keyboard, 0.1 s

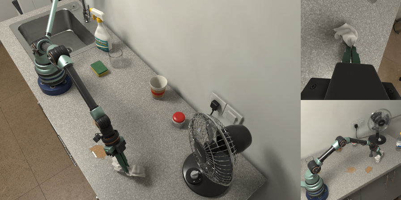R -89 1010 420, 35 84 -43, -55 -19 -81, 2. Camera 1081, 1 79 61, 100 -1 0

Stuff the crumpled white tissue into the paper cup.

> d5 r14 w15 q2 x2
